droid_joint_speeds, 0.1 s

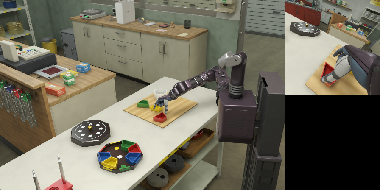R joints 42 89 -54 127 43 -47 88, 455 -309 97, 25 30 -92, 91 -40 11, 49, tips 12 -3 105, 12 82 105, 5 36 62, -9 34 55, -18 33 50. Torso joints 590. Base. Camera 220 1241 1013, 19 -87 -46, -98 -19 -5

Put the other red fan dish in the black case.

[-0.10, 0.28, -0.15, -0.02, -0.16, 0.33, 0.65, 0.38, 0.000, 0.000, 0.000, 0.000, 0.000, 0.000, 0.000, 0.000, 0.000, 0.000, 0.000, 0.000, 0.000, 0.000, 0.000, 0.000, 0.000, 0.000, 0.00]
